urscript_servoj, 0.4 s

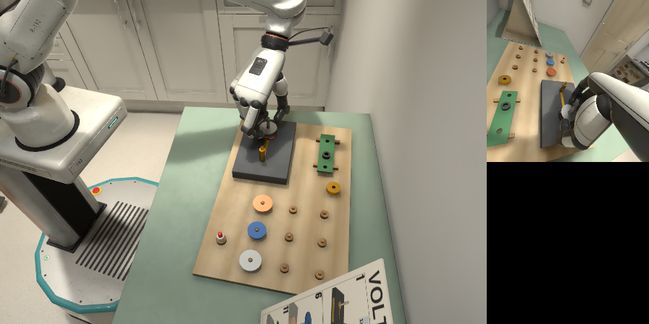R joints -26 42 73 -65 110 113, 657 139 61, 16 -6 -99, -39 -92 0, 27, tips 23 34 155, 23 101 157, 9 62 99, -14 58 87, -31 57 79. Torso joints 501. Camera 829 -446 670, -25 59 -77, 94 33 -5
servoj([-0.4517, 0.7254, 1.2708, -1.1377, 1.9179, 1.9771])
rq_move(205)
set_thumb([0.023, 0.034, 0.155])
set_index([0.023, 0.101, 0.157])
set_middle([0.009, 0.062, 0.099])
set_ring([-0.014, 0.058, 0.087])
set_little([-0.031, 0.057, 0.079])
set_torso([0.501])

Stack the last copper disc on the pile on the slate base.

servoj([-0.4508, 0.7179, 1.2663, -1.1447, 1.9319, 1.9632])
rq_move(204)
set_thumb([0.023, 0.033, 0.155])
set_index([0.023, 0.100, 0.156])
set_middle([0.009, 0.062, 0.105])
set_ring([-0.014, 0.057, 0.094])
set_little([-0.030, 0.056, 0.082])
